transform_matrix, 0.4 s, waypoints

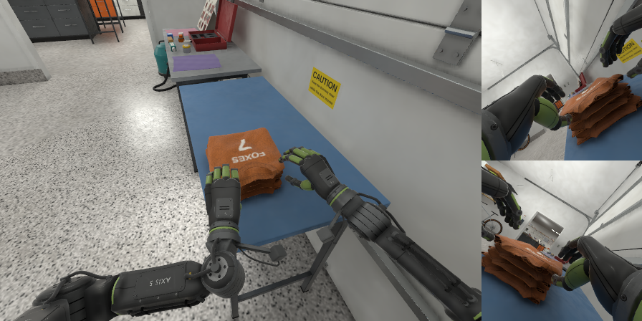R 527 -126 867, 69 51 -52, 42 30 85, 41, tips 15 19 125, 21 75 125, 4 75 125, -13 75 122, -27 77 109. L 474 24 865, 85 4 -52, -52 -2 -85, 41, tips 15 -19 125, 21 -75 125, 4 -75 125, -13 -75 121, -28 -76 109. Base. Head 0 42. Camera 105 -1 1278, 74 0 -67, 0 -100 0
right matrix: -0.590 0.423 0.688 0.527 0.808 0.304 0.505 -0.126 0.004 0.854 -0.521 0.867; gripper: 0.041; thumb: 0.015 0.019 0.125; index: 0.021 0.075 0.125; middle: 0.004 0.075 0.125; ring: -0.013 0.075 0.122; little: -0.027 0.077 0.109
left matrix: 0.042 -0.521 0.853 0.474 -0.999 -0.020 0.038 0.024 -0.003 -0.853 -0.521 0.865; gripper: 0.041; thumb: 0.015 -0.019 0.125; index: 0.021 -0.075 0.125; middle: 0.004 -0.075 0.125; ring: -0.013 -0.075 0.121; little: -0.028 -0.076 0.109
base: 0.000 0.000 0.000
head: 0.002 0.731

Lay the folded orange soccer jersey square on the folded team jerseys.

right matrix: -0.587 0.479 0.653 0.491 0.810 0.345 0.475 -0.145 0.003 0.807 -0.590 0.891; gripper: 0.040; ring: -0.012 0.075 0.122
left matrix: 0.041 -0.586 0.810 0.434 -0.999 -0.024 0.033 0.016 0.000 -0.810 -0.586 0.889; thumb: 0.015 -0.019 0.124; index: 0.021 -0.075 0.126
